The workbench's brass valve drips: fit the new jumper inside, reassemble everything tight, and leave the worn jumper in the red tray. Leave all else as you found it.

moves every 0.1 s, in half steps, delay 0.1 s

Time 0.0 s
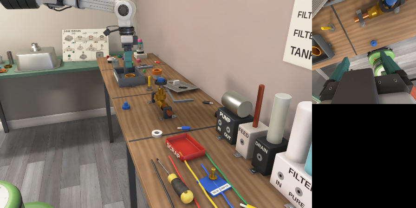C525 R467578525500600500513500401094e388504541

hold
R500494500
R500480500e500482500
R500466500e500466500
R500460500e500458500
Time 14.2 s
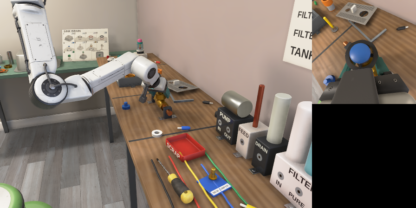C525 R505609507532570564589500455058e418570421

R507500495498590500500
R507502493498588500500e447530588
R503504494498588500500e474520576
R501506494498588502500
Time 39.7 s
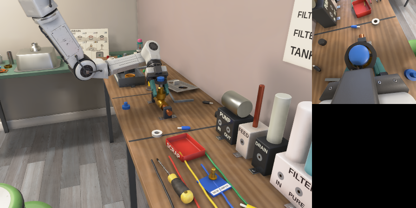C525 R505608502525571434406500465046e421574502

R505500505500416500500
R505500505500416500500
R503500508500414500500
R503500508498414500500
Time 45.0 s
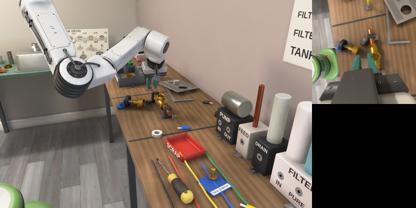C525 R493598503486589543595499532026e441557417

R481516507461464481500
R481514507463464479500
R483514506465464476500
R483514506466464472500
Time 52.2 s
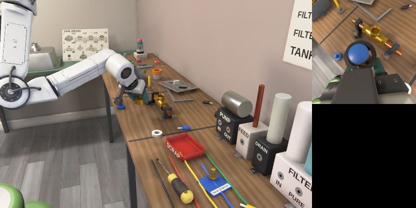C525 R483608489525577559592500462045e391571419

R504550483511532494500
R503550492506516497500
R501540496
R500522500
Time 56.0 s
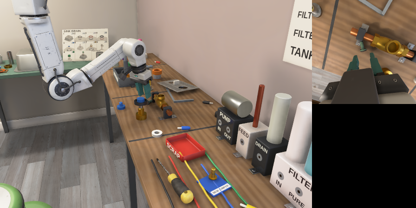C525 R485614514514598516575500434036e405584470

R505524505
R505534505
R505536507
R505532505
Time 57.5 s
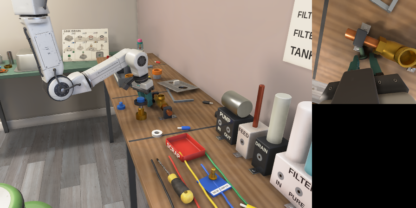C525 R487625516514598516575500434033e405584469

hold
hold
hold
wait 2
R497484496
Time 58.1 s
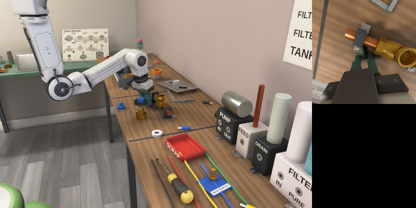C525 R487625516514598516575500434023e405584469

R493468495
R491456491
R490450489
R492446489502500500500
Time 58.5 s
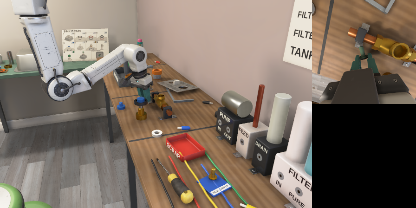C525 R486619515514598516575500434023e405584469

R493440493504500497500
R498426498505500495500
R503410496509502491500
R516410472509512491500
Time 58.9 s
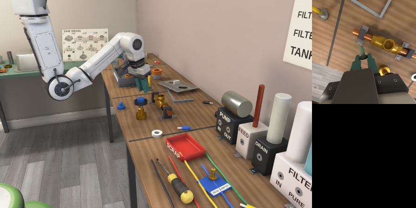C525 R485604514517597519575500434023e405584470

R530426439509524493500
R541458414505536495500
R547486395502542498500e512498513
R550502388500544498500
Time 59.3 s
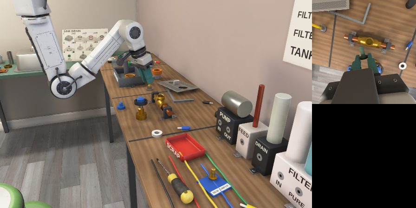C525 R492592500525595520561500421023e408583474

R550506388500544500500
R551506386498546500500
R552504388498546500500
R550504387498546498500
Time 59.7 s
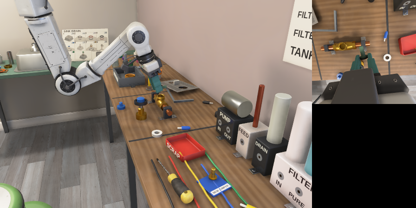C525 R501593479530595513537501407023e412582480

R550504387498546498500
R550504387498546500500
R550504387500546500500e582466525
R551504386500544498500
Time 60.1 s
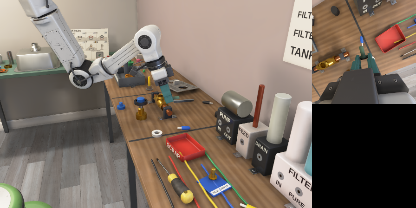C525 R511594456532595502504500400023e426577487

R550510390498544500500
R545534399499540506500
R537560416502534512500
R521580447504522518500
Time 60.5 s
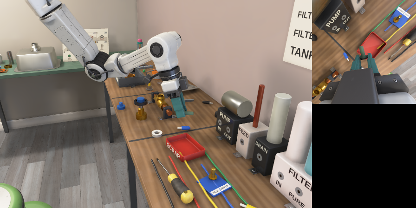C525 R522599431527596492470500404023e443570487

R509586477507510519500
R501570496504502516500
R500546502503500510500
R500522502
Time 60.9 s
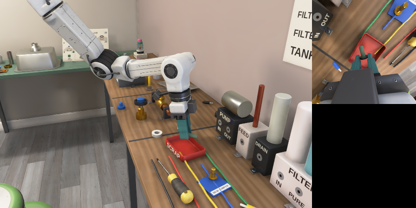C525 R524615426515599494463500407023e450566481

hold
hold
hold
R494514501
R492528501
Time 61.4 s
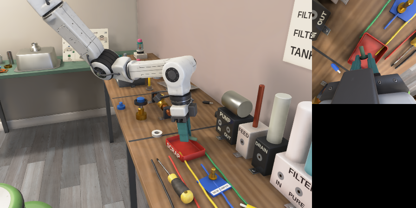C525 R524616426514599494463500407023e451566481

R492532501
R494524501
R496520501
R498516500500500500513
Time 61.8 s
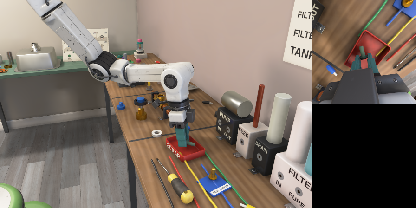C525 R522622426514599494464500407023e448568480

R500508500
hold
hold
hold
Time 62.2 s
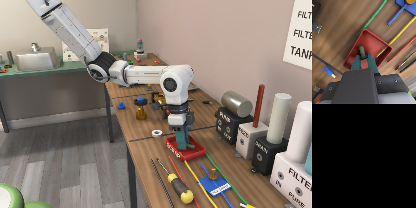C525 R522624426514599494464500407023e448568480

hold
hold
hold
R500482500
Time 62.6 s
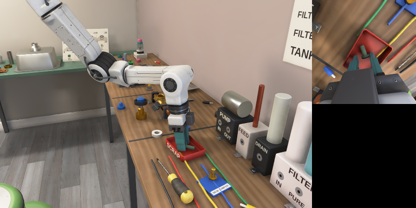C525 R522624426514599494464500407036e448568480

R500462500e511492511
R500434500
R500414498
R505396489
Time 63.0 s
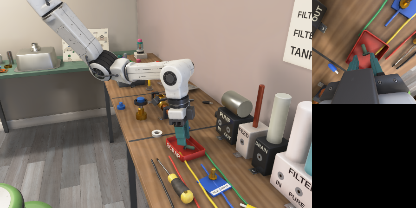C525 R522617426514599494464500407036e449567482

R509392477500502498497
R521412445497506492497
R533440415494510489500
R540470394494512487500
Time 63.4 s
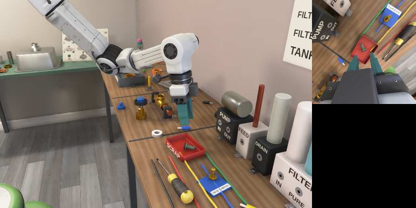C525 R525596420517598493462500407036e458561481

R544492389492512485500
R544514389492512483500e529474442
R541532398492510485500e521478445
R529558428494508489500
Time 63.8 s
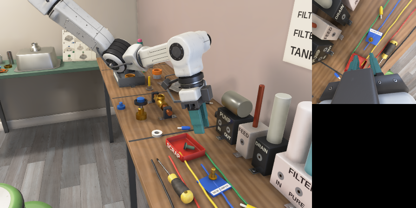C525 R533594398525596487454500411033e466554468

R517576459495504493500
R506568485
R501548496
R500524500
